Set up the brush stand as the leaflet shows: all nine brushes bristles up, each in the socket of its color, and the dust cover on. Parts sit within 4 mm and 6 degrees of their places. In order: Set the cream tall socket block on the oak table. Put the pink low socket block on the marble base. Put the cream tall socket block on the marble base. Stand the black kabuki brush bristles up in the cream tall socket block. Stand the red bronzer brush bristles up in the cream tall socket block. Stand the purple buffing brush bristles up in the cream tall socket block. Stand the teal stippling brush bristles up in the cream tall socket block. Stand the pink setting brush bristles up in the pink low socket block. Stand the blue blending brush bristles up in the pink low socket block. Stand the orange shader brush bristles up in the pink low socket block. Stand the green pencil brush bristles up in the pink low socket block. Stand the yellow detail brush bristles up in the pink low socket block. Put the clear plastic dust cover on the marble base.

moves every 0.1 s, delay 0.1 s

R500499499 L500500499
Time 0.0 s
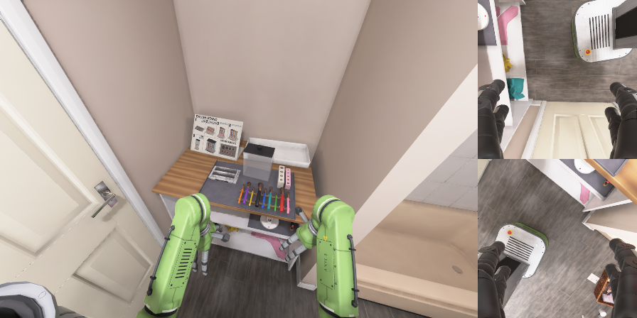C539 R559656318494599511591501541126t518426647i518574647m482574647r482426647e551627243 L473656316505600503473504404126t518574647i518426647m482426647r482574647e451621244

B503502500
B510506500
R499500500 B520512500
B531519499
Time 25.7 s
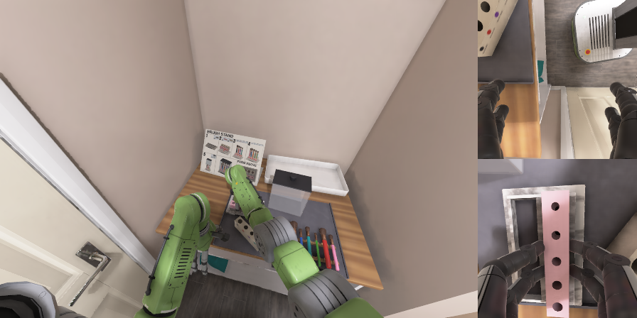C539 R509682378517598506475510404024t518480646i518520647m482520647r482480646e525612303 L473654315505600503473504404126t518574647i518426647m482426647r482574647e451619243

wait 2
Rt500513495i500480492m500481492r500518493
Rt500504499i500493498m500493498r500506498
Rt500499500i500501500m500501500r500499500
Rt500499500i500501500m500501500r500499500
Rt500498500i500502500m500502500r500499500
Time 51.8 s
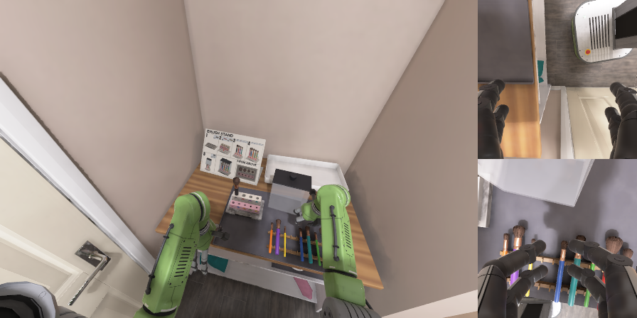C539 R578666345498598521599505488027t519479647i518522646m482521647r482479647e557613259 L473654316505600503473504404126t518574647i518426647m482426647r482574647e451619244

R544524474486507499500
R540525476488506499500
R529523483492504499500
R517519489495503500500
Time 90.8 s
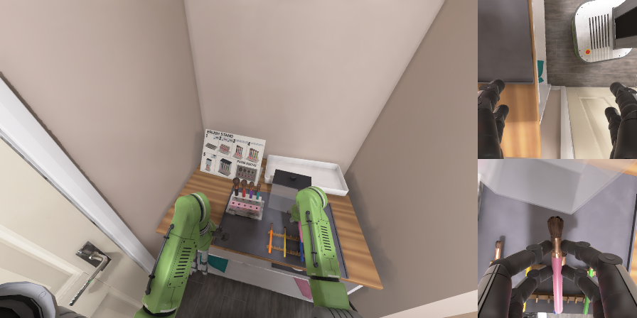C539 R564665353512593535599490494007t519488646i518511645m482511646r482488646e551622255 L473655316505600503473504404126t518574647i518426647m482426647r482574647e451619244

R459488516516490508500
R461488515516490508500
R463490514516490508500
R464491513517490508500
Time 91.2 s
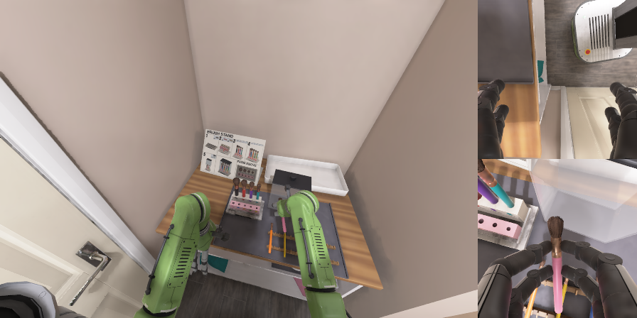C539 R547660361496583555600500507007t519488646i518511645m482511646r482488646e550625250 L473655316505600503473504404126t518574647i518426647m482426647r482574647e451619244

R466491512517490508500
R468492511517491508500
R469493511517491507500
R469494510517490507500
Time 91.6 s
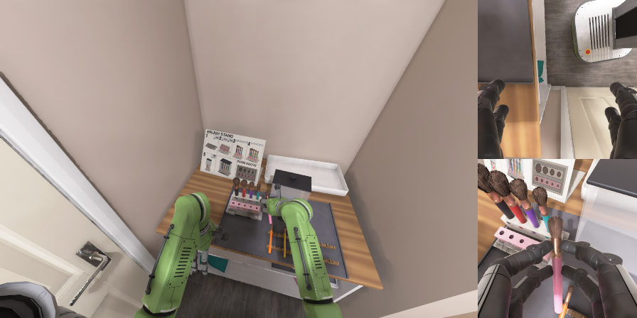C539 R532656367480567571598507521007t519488646i518511645m482511646r482488646e550629246 L473655316505600503473504404126t518574647i518426647m482426647r482574647e451619244

R470494510517490507500
R471495509517490507500
R471495509517491507500
R471497509517491507500
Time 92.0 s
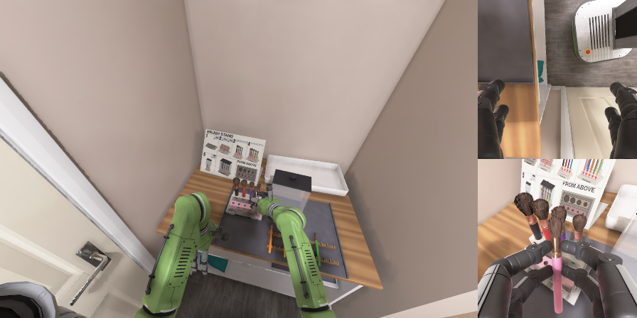C539 R519653371464547580593509536007t519488646i518511645m482511646r482488646e549633245 L473655316505600503473504404126t518574647i518426647m482426647r482574647e451619244

R472498509517491507500
R473499509517491506500
R473500510517491506500
R473502511517491506500
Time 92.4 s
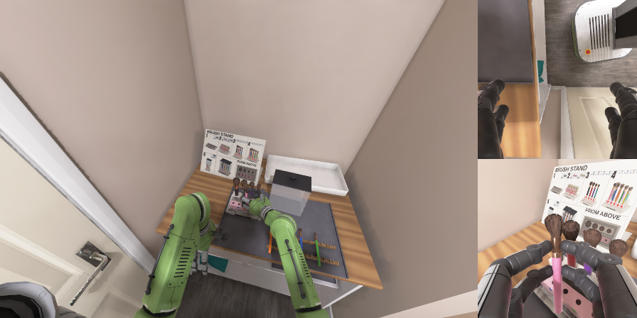C539 R507651375450524583587507550007t519488646i518511645m482511646r482488646e549640248 L473655316505600503473504404126t518574647i518426647m482426647r482574647e451619244

R472506513517491506500
R474509513515493505500
R482511511510496503500
R490512507505498501500
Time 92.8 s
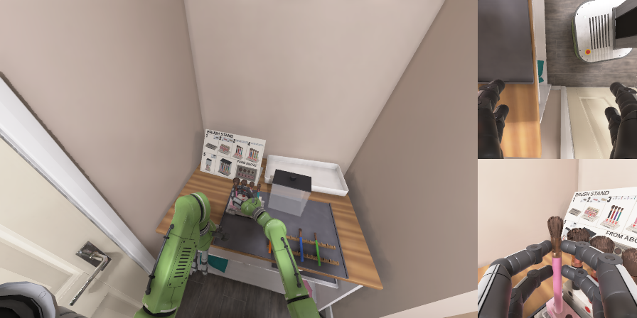C539 R496654381440502580580501560007t519488646i518511645m482511646r482488646e547646256 L473655316505600503473504404126t518574647i518426647m482426647r482574647e451619244

R496507503
hold
hold
hold
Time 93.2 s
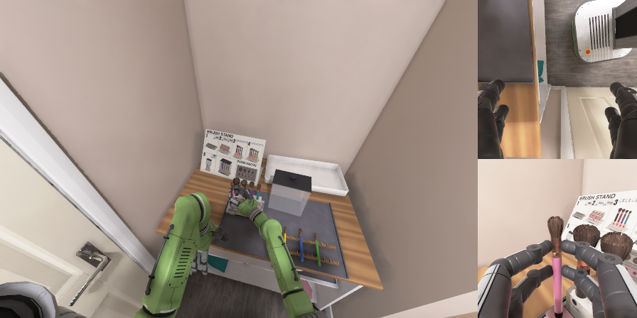C539 R494656382439500579579500561007t519488646i518511645m482511646r482488646e547647257 L473654315505600503473504404126t518574647i518426647m482426647r482574647e451619244

R501502499
R501503498
R501504498
R500503498
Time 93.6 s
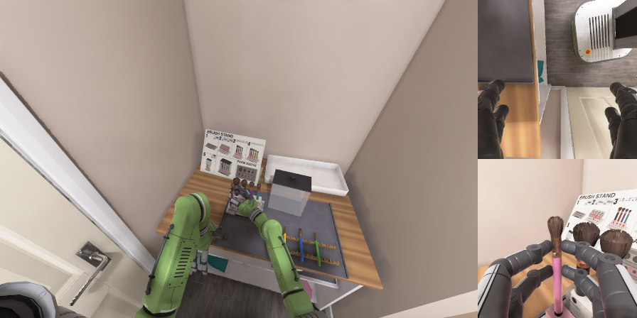C539 R494657382439500579579500561007t519488646i518511645m482511646r482488646e547647257 L473655316505600503473504404126t518574647i518426647m482426647r482574647e451619244

R500503499
R500505499
R500509499
R500512499
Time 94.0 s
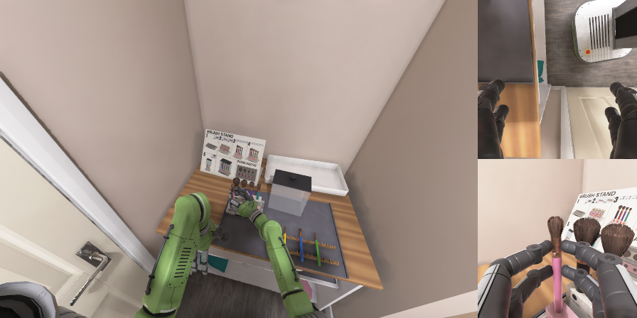C539 R494660382439500579579500561007t519488646i518511645m482511646r482488646e547648257 L473655316505600503473504404126t518574647i518426647m482426647r482574647e451619244

R500512499i500484493m500483492r500519490
R501513499
R500511499
R500507499
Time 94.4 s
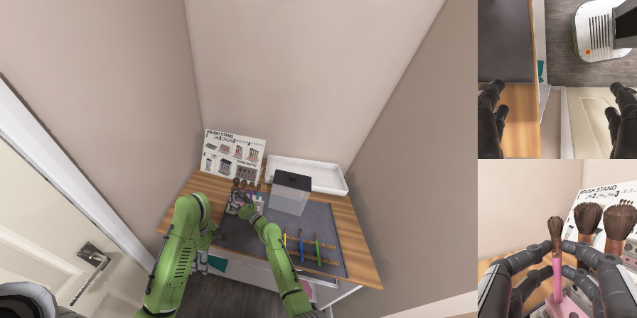C539 R494665382439500580580500561007t519488645i518511646m482511646r482488646e546648258 L473655316505600503473504404126t518574647i518426647m482426647r482574647e451619244

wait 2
R500500499t500509496i500488495m500487494r500514493
Rt500503499i500496498m500495498r500505498
Rt500499500i500501500m500501500r500499500
Rt500499500i500501500m500501500r500499500
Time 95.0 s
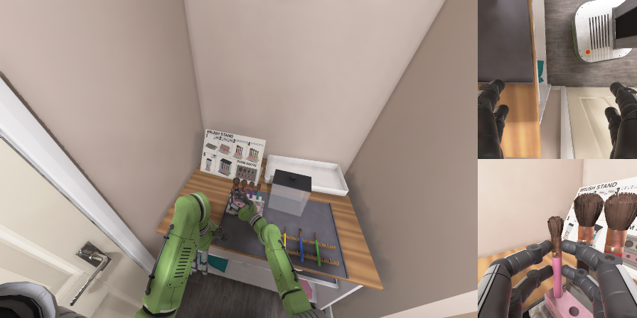C539 R494666382439500579579500561010t519487646i518513646m482513646r482487646e546648259 L473655316505600503473504404126t518574647i518426647m482426647r482574647e451619244

Rt500498500i500501500m500502500r500498500
Ri500501500
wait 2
R501499498i500502500m500502500r500499500
R505499493t500499500i500503500r500498500
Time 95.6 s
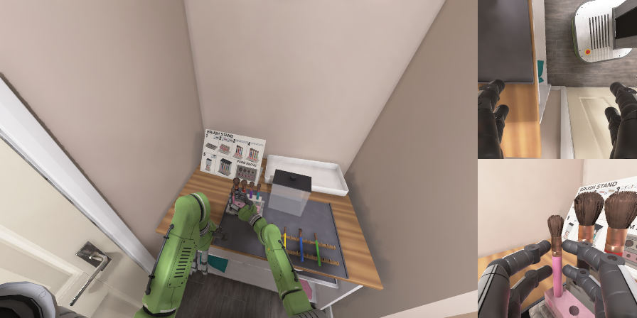C539 R494667382439500579579500561013t519485646i518514646m482514646r482485646e546648258 L473655316505600503473504404126t518574647i518426647m482426647r482574647e451619244

R509499488t500498501m500503501r500498501
R515500484495502499500
R519500484490504498500
R521501486486505497500
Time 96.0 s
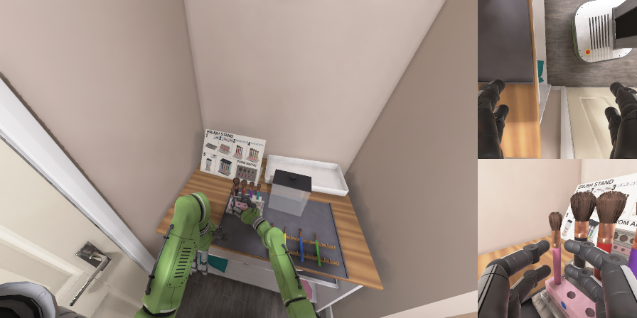C539 R500667376441507581581503559018t519483647i518517646m482517647r482483647e548648251 L473655315505600503473504404126t518574647i518426647m482426647r482574647e451619244

R521501489484506497500
R521501491482507496500
R521502492481507496500
R521502493481507496500
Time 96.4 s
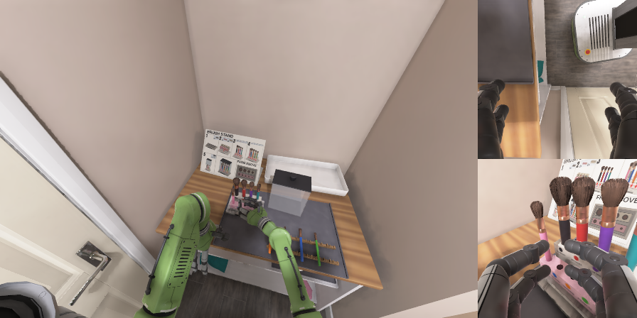C539 R509668373449530581586512549018t519483647i518517646m482517647r482483647e549643246 L473655316505600503473504404126t518574647i518426647m482426647r482574647e451619244

R521503492481506497500
R522503492481506497500
R524503491481507497500e501492504 Le500499500
R525502491481507497500
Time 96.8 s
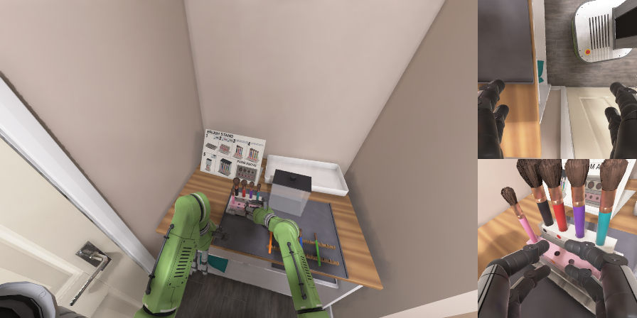C539 R518671369458552574591520537018t519483647i518517646m482517647r482483647e550637246 L473654316505600503473504404126t518574647i518426647m482426647r482574647e451618244

R525503490481507497500
R525503489481506497500
R527503488481506498500
R529503487481506498500
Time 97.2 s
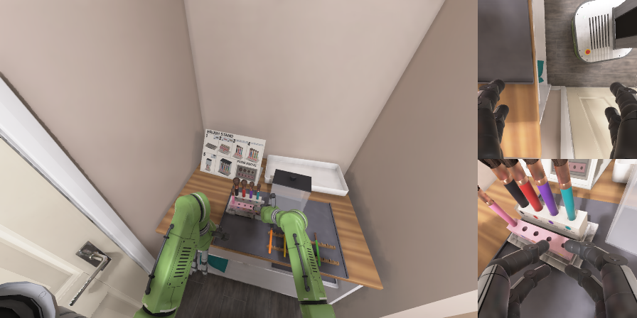C539 R529672365467572561594525523018t519483647i518517646m482517647r482483647e550633249 L473654316505600503473504404126t518574647i518426647m482426647r482574647e451618244

R530504486481506498500
R531504485481506499500
R533504483481506500500
R536505481481506500500
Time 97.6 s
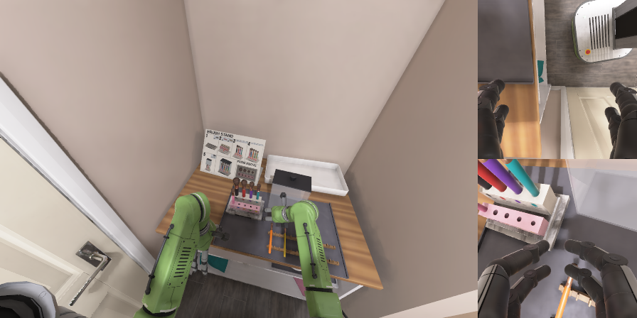C539 R543675358472586543596527507018t519483647i518517646m482517647r482483647e552629255 L473654316505600503473504404126t518574647i518426647m482426647r482574647e451618244

R538506479481507500500
R540506476481507501500
R542507474481507502500
R543507473483507502500
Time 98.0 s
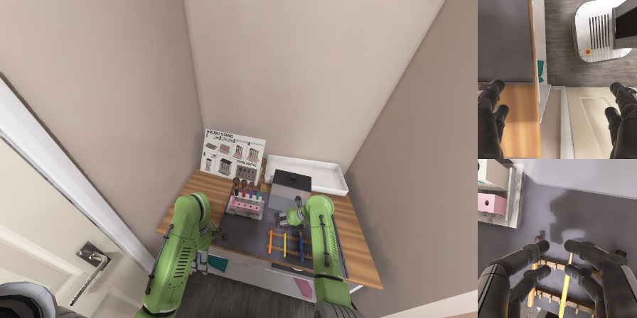C539 R560678348474594522595528489018t519483647i518517646m482517647r482483647e556624260 L473654316505600503473504404126t518574647i518426647m482426647r482574647e451618244

R540508474485506502500
R531509479488504502500
R520508485492503501500
R509505492
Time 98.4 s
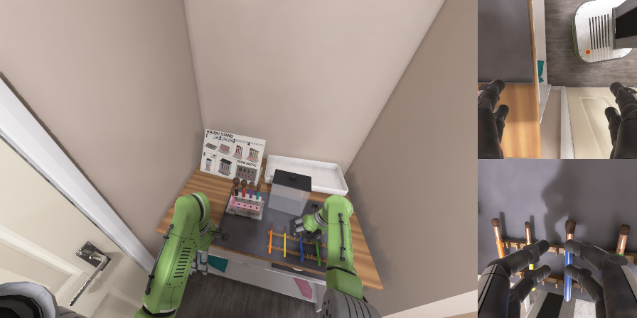C539 R573682339473596508593528478018t519483647i518517646m482517647r482483647e560621263 L473654316505600503473504404126t518574647i518426647m482426647r482574647e451618244

hold
hold
hold
hold
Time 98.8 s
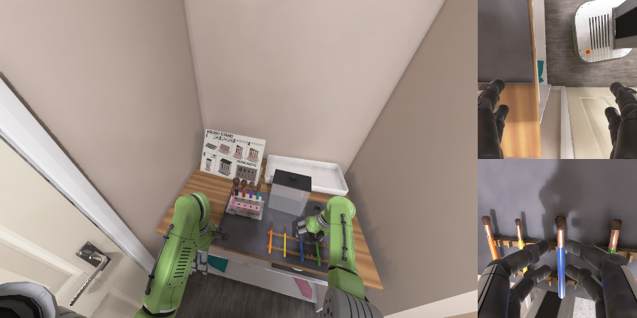C539 R574682338473596507593528477018t519483647i518517646m482517647r482483647e560621263 L473654316505600503473504404126t518574647i518426647m482426647r482574647e451618244

R499505500
R498510499
R498511499
R499509499
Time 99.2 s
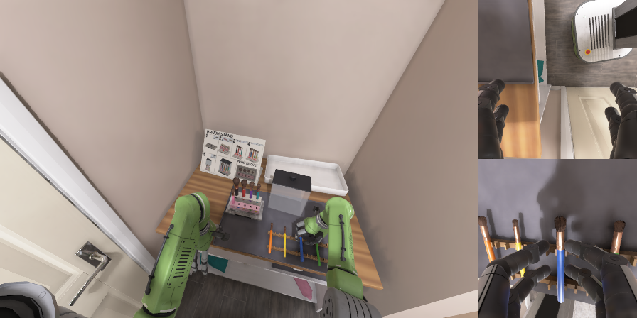C539 R573685338473596507593528477018t519483647i518517646m482517647r482483647e560622263 L473654316505600503473504404126t518574647i518426647m482426647r482574647e451618244

R500508499
R500508499
hold
R500501499
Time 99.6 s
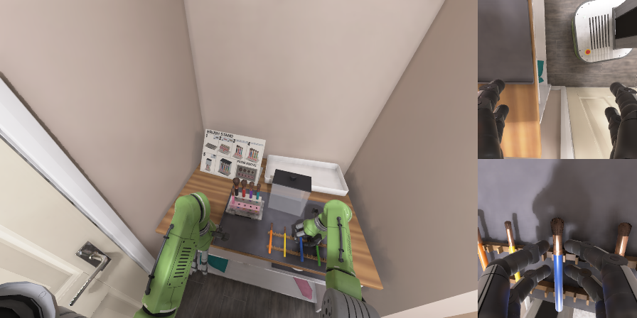C539 R573688338473596507593528477018t519483647i518517646m482517647r482483647e560623263 L473654316505600503473504404126t518574647i518426647m482426647r482574647e451618244

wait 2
Rt500503500i500498501m500497500r500503500
Rt500506500i500496501m500494500r500505500
Rr500505500
Rt500506500i500494500m500494500r500505500
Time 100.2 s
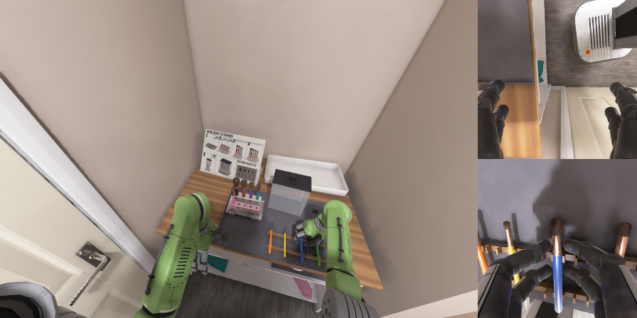C539 R573689338473596507593528477011t519488647i518514647m482513647r482487647e560624263 L473654316505600503473504404126t518574647i518426647m482426647r482574647e451618244

Rt500501500i500494500m500499500r500506500
Rt500502499i500497499m500497499r500502499
Rt500507496i500490495m500489495r500509495
Rt500513494i500483491m500481491r500516492
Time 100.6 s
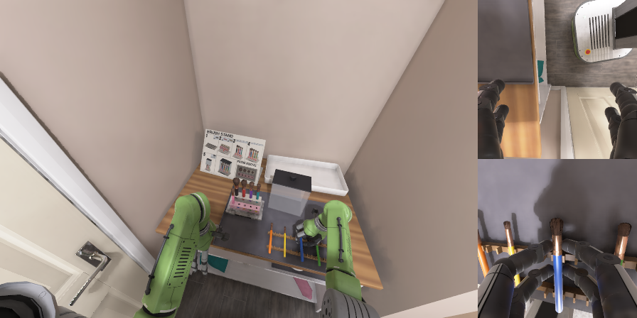C539 R573689338473596507593528477008t519488647i518512647m482512647r482488647e560623263 L473654316505600503473504404126t518574647i518426647m482426647r482574647e451618244

R499498500t500515493i500479489m500478489r500520490
R499493500i500480490m500479490r500519491
R498487500
R491483505503498500500
